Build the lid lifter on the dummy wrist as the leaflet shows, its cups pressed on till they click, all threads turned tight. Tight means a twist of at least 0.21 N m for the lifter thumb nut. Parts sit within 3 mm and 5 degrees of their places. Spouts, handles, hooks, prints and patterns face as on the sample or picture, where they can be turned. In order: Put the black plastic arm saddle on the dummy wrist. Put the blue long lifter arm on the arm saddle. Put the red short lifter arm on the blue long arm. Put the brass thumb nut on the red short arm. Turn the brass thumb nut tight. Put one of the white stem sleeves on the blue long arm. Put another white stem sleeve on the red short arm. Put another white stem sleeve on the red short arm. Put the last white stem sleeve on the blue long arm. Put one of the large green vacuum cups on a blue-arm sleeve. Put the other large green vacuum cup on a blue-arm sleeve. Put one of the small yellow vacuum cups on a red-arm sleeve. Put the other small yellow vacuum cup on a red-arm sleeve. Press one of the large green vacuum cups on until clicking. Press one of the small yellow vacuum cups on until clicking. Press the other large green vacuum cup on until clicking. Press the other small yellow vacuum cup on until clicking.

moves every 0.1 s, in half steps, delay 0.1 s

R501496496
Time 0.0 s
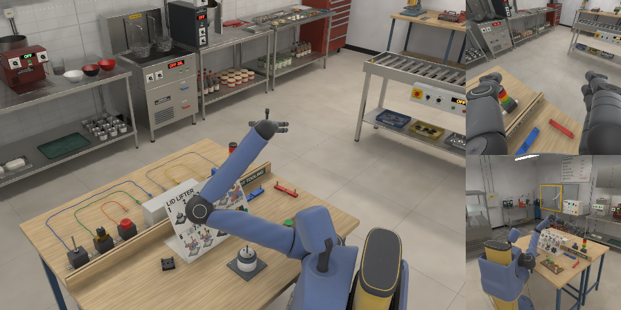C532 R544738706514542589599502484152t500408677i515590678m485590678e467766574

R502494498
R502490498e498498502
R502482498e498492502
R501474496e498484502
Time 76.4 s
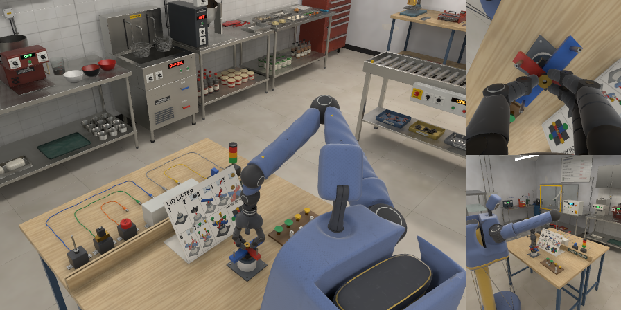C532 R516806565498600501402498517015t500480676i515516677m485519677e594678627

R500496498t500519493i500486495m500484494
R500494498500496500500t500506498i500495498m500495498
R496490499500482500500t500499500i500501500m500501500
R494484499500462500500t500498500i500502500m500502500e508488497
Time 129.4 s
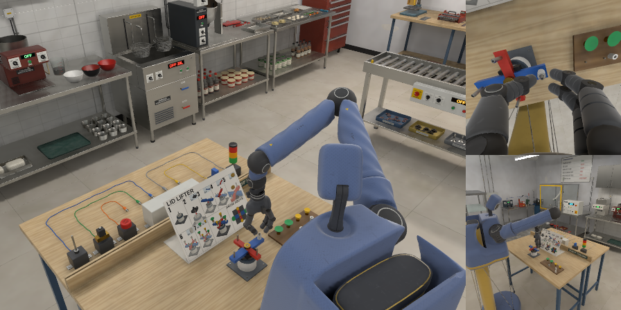C532 R531796581506600501589494545029t500473676i515524678m485526678e614668625

R559484551510510513500t500499500e611500496
R576508569512512512500
R585524577512516510500
R588538581509518507500e632554499
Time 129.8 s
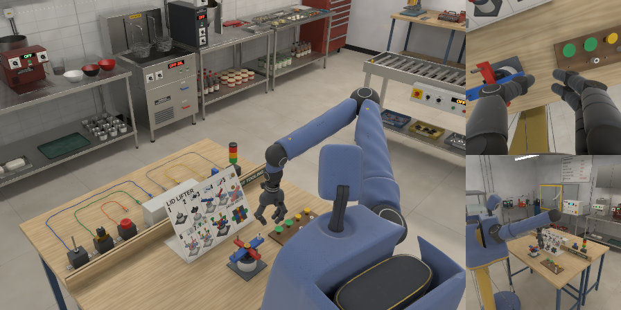C532 R546797595498600508593499537032t500472676i515526678m485527678e640671625

R588544579507520503500e620554493
R589548573500520498500e612556488
R589548565495518495500e603556486
R587544549491514493500e591552483
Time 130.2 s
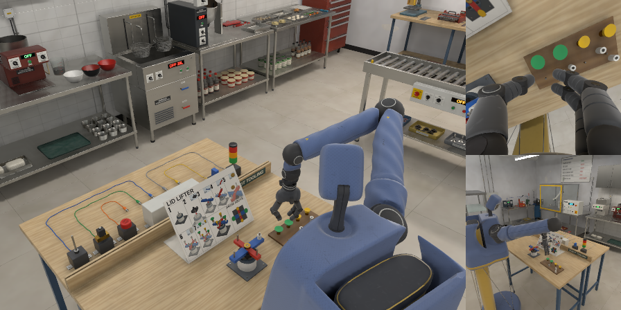C532 R565807612499600508597499523032t500472676i515526678m485527678e664683622

R580540534489512494500e574542482
R564540522491510493500
R547536515495506495500
R529532505497504496500
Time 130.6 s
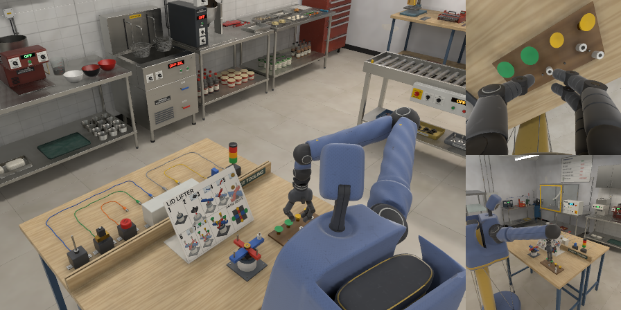C532 R579816617503600501599497517032t500472676i515526678m485527678e676690620

R514522502
R504512499
R500502498
hold
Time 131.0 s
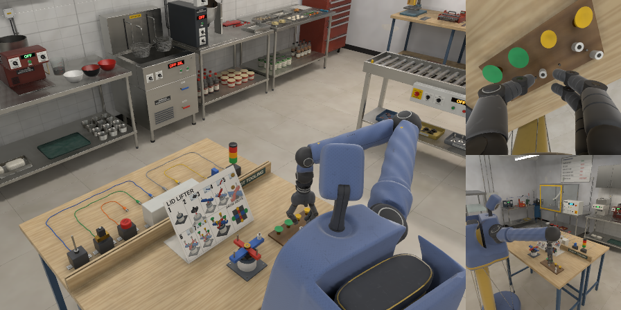C532 R581820618504600500599496516032t500472676i515526678m485527678e677692620

hold
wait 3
R499506496500504502500t500505500i500496500m500496500
R497518494500508502500
R499530494500508500500m500496500
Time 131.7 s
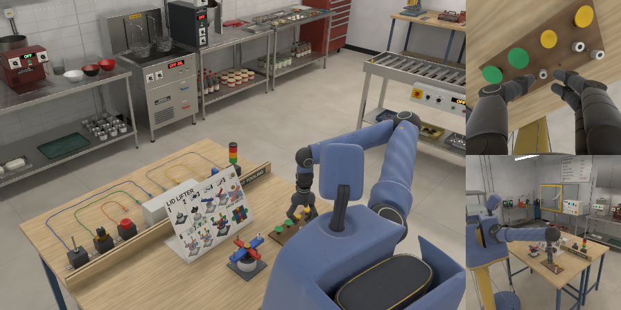C532 R581822618503600500599497513026t500475676i515524678m485525678e677694620

R497534496502506500500t500505500i500496500m500496500
R499532496t500505500i500496500m500496500
R499522496i500496500m500496500e500510502
R500514498t500505500i500496500m500496500
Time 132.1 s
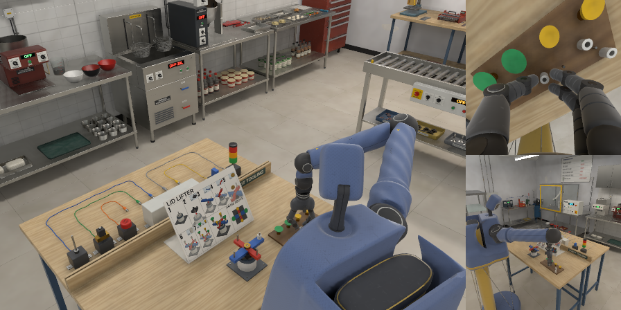C532 R581829618503600501599497510017t500481676i515520678m485520678e675697621

R500506498t500504500i500496500m500496500
Rt500504500i500496500m500496500
Rt500505500i500496500m500495500
Ri500496500m500495500
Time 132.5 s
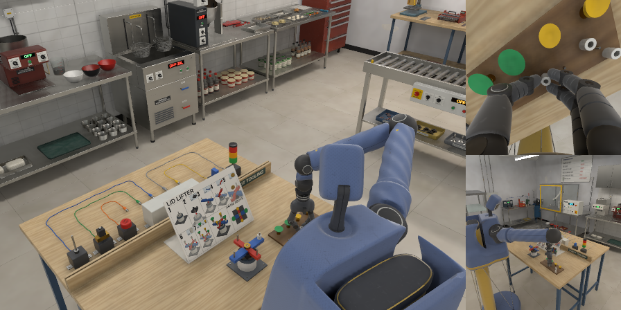C532 R581830618503600501599497510008t500485677i515516678m485516678e675697622

Rt500499500i500499500m500501500
Rt500503498i500498499m500498499
Rt500507497i500496498m500495498
Rt500509497i500495498m500493498
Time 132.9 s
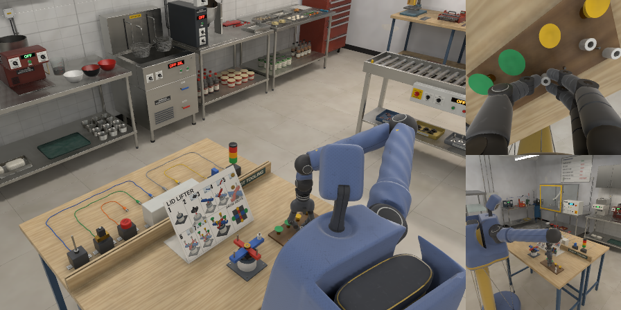C532 R581830618503600501599497510006t500486676i515515678m485515678e675697622

Rt500506498i500496499m500495498
R499494496m500495498
R499482496
R497466494i500495498
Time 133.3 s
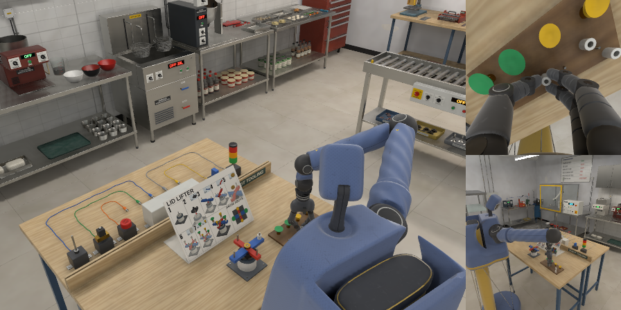C532 R581829618503600501599497510006t500487676i515515678m485515678e676697621

R485452484
R471446468
R451442445e457462511
R434440428t500507497m500494498e434454517
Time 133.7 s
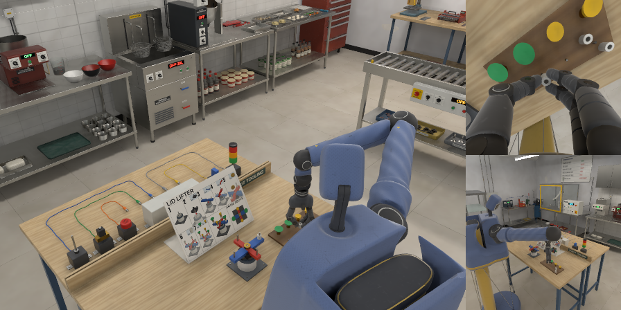C532 R576818611503600501599497510005t500487676i515514678m485515678e671691622

R424442417i500495498e416454520
R419448414498498500500t500508497i500494498m500493498e408458517
R419450410498498500500m500493497e399458514
R419454410e394460511
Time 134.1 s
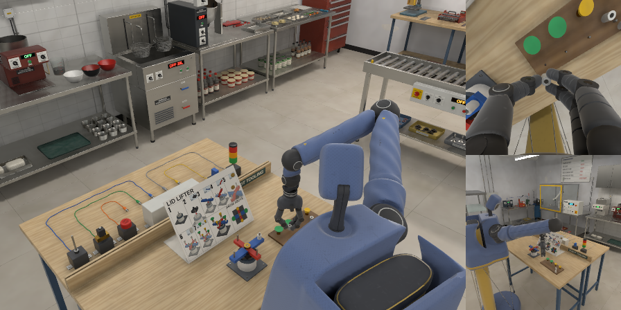C532 R559807594503600501599497511005t500487676i515514678m485515678e649680626

R416454408498498500500e388458506
R414456406e385458500
R416456408e388460494
R423460409e391464487
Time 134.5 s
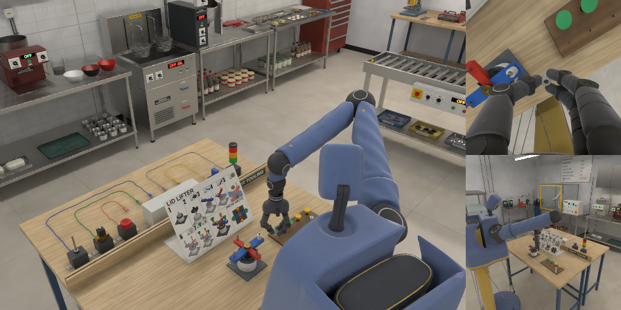C532 R542798575504600501599496512005t500487676i515514678m485515678e622669626

R430466418500498502500e402470485
R438474427e413478486
R447484438e427488487
R458494450498500500500e442498491
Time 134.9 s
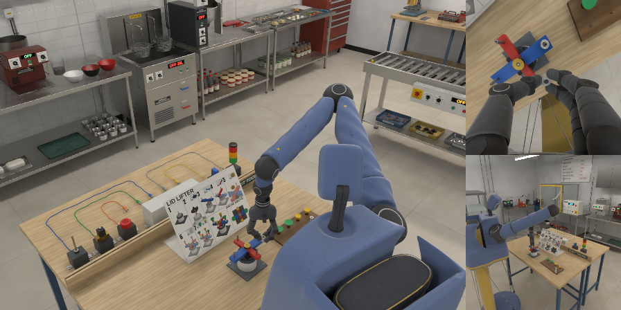C532 R528793560503600502599497513005t500487676i515514678m485515678e601663622

R472506466
R484512478
R494510489
hold
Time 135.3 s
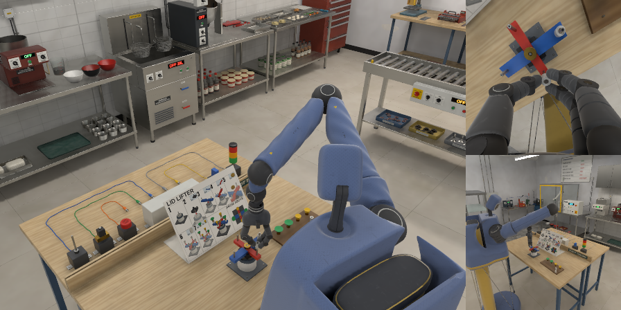C532 R524795555503600501599497513005t500487676i515514678m485515678e593664621

hold
hold
hold
hold
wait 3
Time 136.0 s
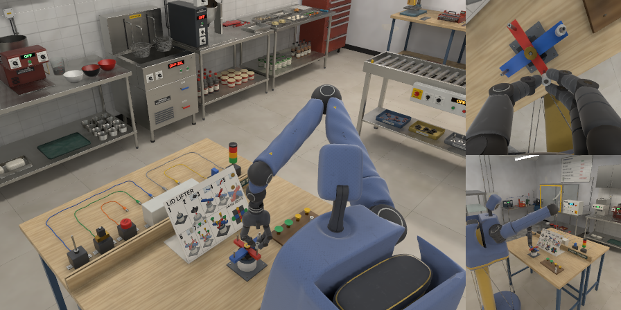C532 R524795555503600501599497513005t500487676i515514678m485515678e593664621

R497500496500500498500
R497502494499500496500
R497506494501500496500
R497506496
R497506496
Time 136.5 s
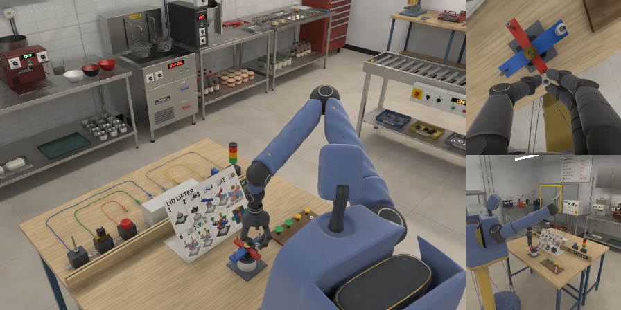C532 R524796555505600501599495513005t500487676i515514678m485515678e591665621

R499508496
R499508496
R500508498
R500508498
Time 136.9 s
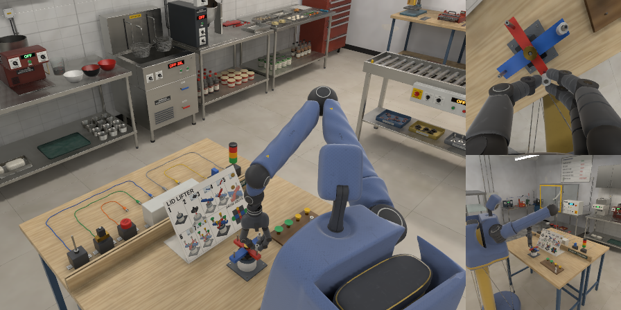C532 R524798555505600501599495513005t500487676i515514678m485515678e590666621

R499510496
R499508496
R499508496
R500508498
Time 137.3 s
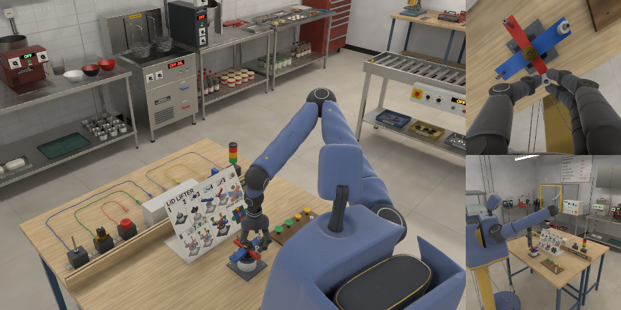C532 R524800555505600501599495513005t500487676i515514678m485515678e589668622

R500508498
R500508498
R499508496
R499508496
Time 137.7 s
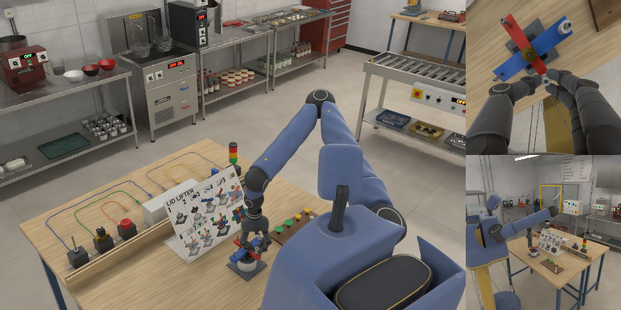C532 R524803555505600501599495513005t500487676i515514678m485515678e588670623

R499508496
R499508496
R499508496e498506502
R500506498e502502502
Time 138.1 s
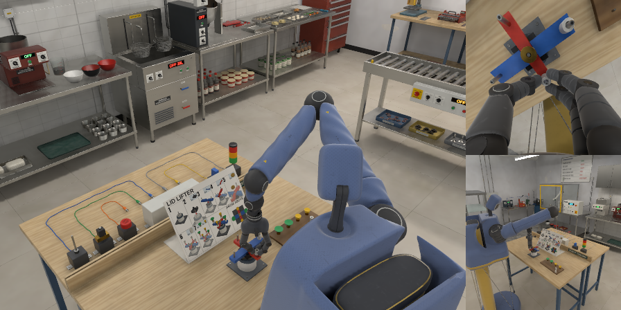C532 R524805555505600501599495513005t500487676i515514678m485515678e587672623

R500502498
hold
hold
hold
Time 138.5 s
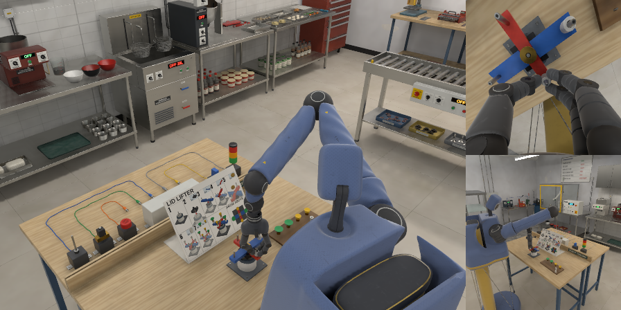C532 R524806555505600501599495513005t500487676i515514678m485515678e587671623

Rt500504498i500497499m500497499
R499496496t500501500i500499500m500499500
R499494496t500498500i500502500m500501500
R500490498t500497500i500503500m500503500
R500478498t500496500i500504500m500504500
R502466500t500490500i500509500m500509500
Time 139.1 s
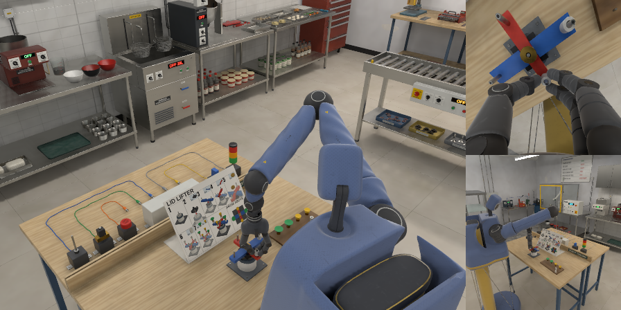C532 R524804555505600501599495513010t500484676i515516678m485517678e587670622

R510456513t500488500i500510500m500510500
R521456529500498498500t500491500i500507500m500507500
R539464554i500504500
R557478576500498500500e624496515
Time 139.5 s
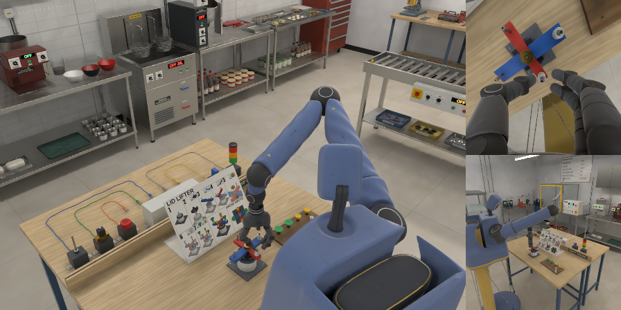C532 R527796560506600501599494514030t500473677i515526678m485526678e600665623

R567492591500496500500e638508516
R572502598500496500500e640520512
R571510600500496500500e635530509
R573514602502496500500e632534503
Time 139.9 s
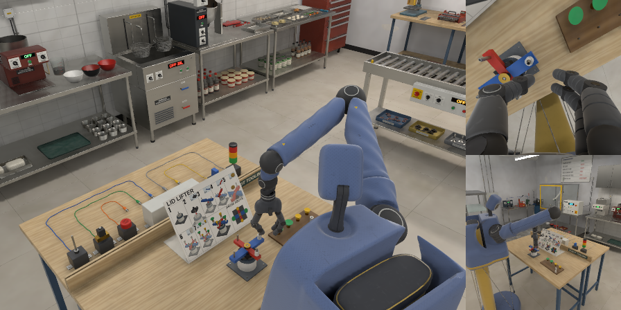C532 R542795580505600500599495516031t500473677i515526678m485526678e630668625

R573518600502494500500e623538496
R574520597502494500500e618540491
R580522595502494500500e619544487
R585522590502496500500e615544482
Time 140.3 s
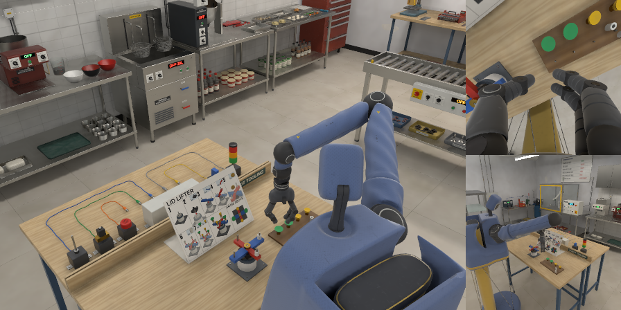C532 R558800602504600500598496520031t500473677i515526678m485526678e656676623

R589522585502496500500e610542476
R592524582502494500500e607542471
R592526578e600546470
R589528577502496500500e590542467
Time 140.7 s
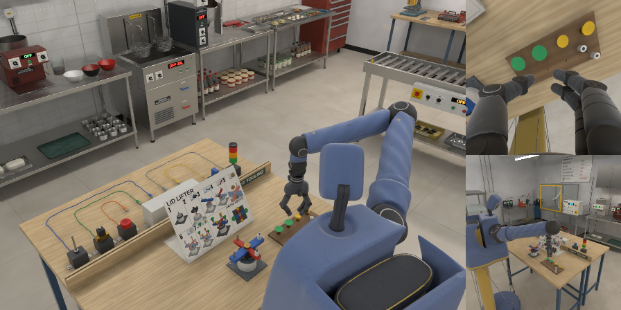C532 R577805620503600500597497524031t500473677i515526678m485526678e679685617

R580530568
R568532558
R549534541504498497500
R533538527
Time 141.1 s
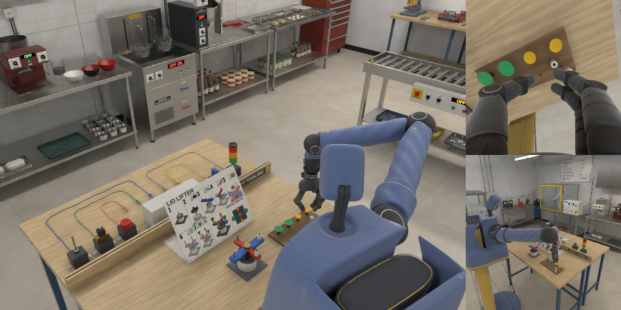C532 R594813634503600500597497525031t500473677i515526678m485526678e691693612

R514534512
R504526501502500500500
R499514496
hold
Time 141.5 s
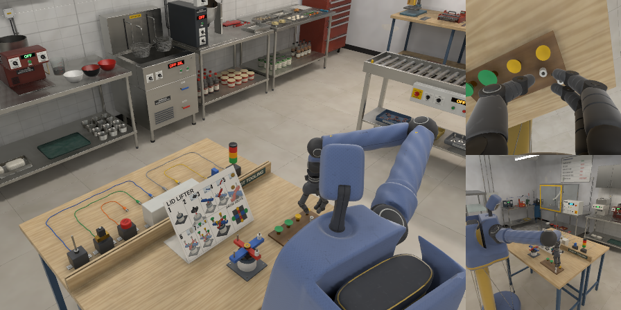C532 R597820637504600501596496526031t500473677i515526678m485526678e692696612

hold
hold
R498496498
hold
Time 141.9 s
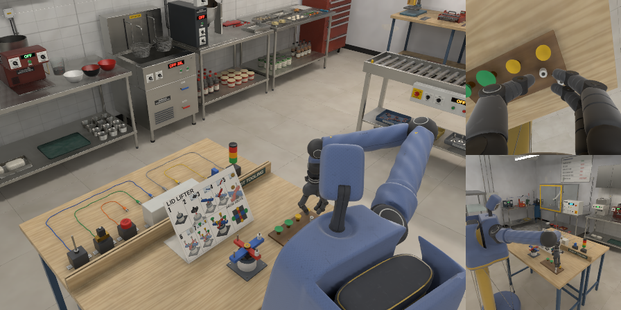C532 R597820637503600501596496526031t500473677i515526678m485526678e692696612

hold
hold
R500506498t500505500i500495500m500495500
R500518498e498502502
R498530498t500505500e493508507
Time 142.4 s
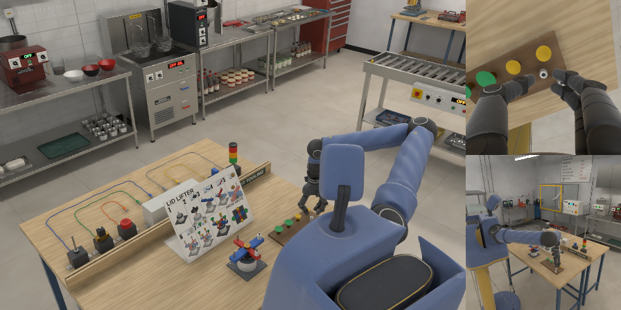C532 R597822637503600501596496526025t500476677i515524678m485523678e691696613

R498534498500500500500t500505500i500495500m500495500
R499530496t500505500i500495500m500495500
R501522496t500505500m500495500e506528501
R500510498t500505500i500495500m500495500e512528498
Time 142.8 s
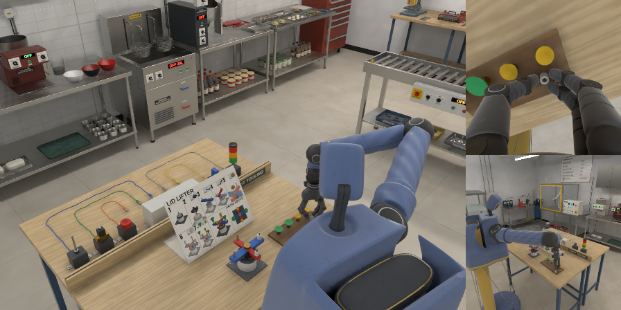C532 R596829637504600501596496526014t500481677i515518678m485518678e690699614

R500506498t500505500i500495500m500495500e510526498
Rt500505500i500495500m500495500
Rt500501500i500495500m500498500
Rt500502499i500499499m500498499
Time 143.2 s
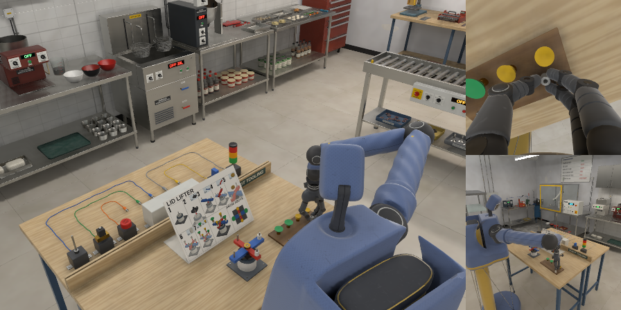C532 R596830637503600501596497526007t500485677i515514679m485515679e690702614

Rt500506497i500496498m500496498
Rt500510495i500495497m500493497
Ri500494497
Rt500509496m500493497
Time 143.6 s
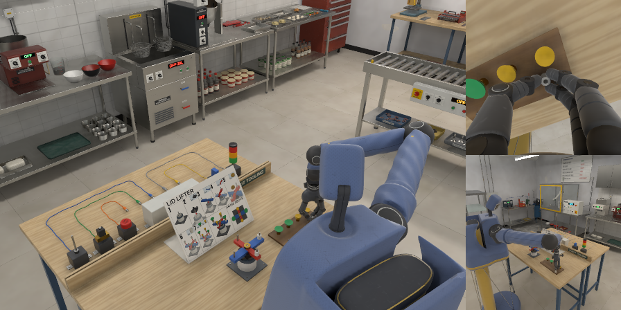C532 R596830637503600501596497526005t500486676i515514677m485514678e690702614

Ri500493498
R499494496
R499482496
R495466495
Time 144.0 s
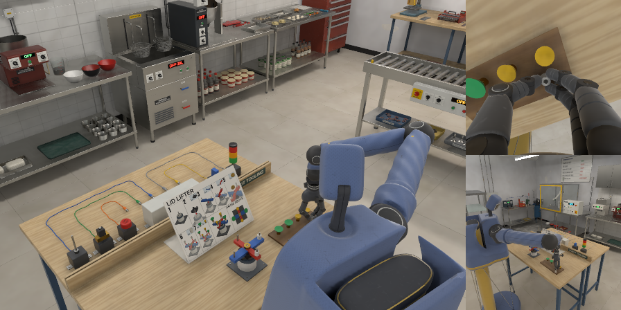C532 R597829637503600501596497526005t500486676i515514678m485514678e691702614

R483456484502498500500
R467452471504496501500
R442450453509494503500
R423450437513492504500e456468519
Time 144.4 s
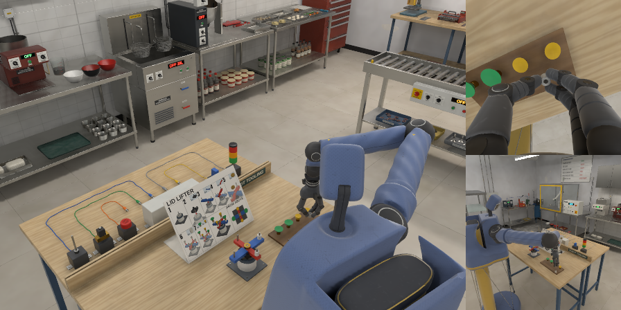C532 R590820631502600504596497528005t500486676i515514678m485514678e688698615

R414452429515490506500e445464523
R409454423515488508500e435464525
R406458420511486508500e425468526
R404460420507486507500e411462526
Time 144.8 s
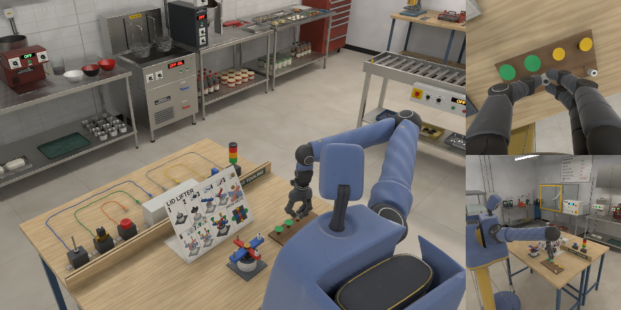C532 R571810617497599515593498536005t500486676i515514678m485514678e673689621

R404462422503486504500e401460526
R402464422498484502500e396464523
R401464425496484503500e393466517
R401464425496484503500e395468513
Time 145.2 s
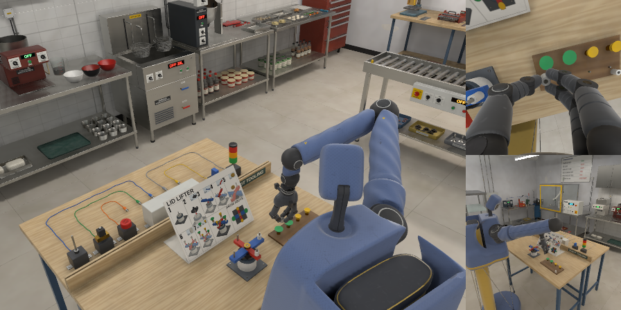C532 R550803601493599515589499546005t500486676i515514678m485514678e648679626

R400464431494486501500e389470506
R395464436491486495500e383468503
R392466442489486492500e376470496
R394470446488488490500e379476491
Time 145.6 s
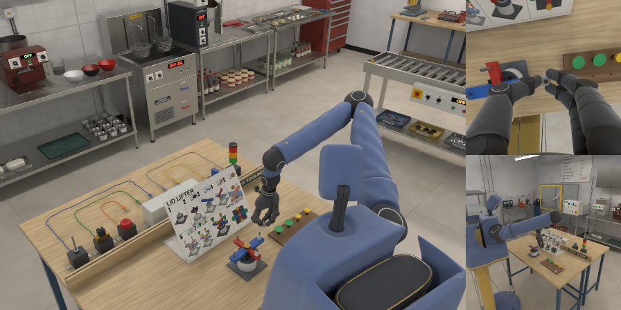C532 R529796588495599510584499555005t500486676i515513678m485514678e620671627

R403476449488490490500e387484488
R416482455490494489500e401492488
R431490462493496493500e419498489
R446500468495496497500
